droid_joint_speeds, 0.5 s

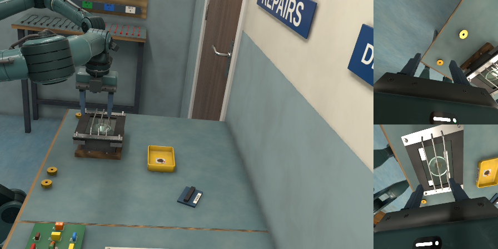R joints 108 24 -104 98 -74 82 -8, 442 -59 131, -1 0 -100, 98 -19 -1, 64. L joints 110 45 -110 106 102 -80 -111, 448 193 108, 0 -1 -100, 20 -98 1, 72. Torso joints 313. Base. Camera 358 -1065 623, 31 84 -45, 95 -28 13

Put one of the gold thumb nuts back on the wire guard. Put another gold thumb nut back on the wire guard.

[0.07, 0.66, -0.11, 0.75, -0.15, -0.04, -0.03, 0.53, -0.07, -0.31, -0.15, -0.36, 0.06, 0.20, 2.06, 0.49, -0.001, 0.000, 0.000, 0.000]
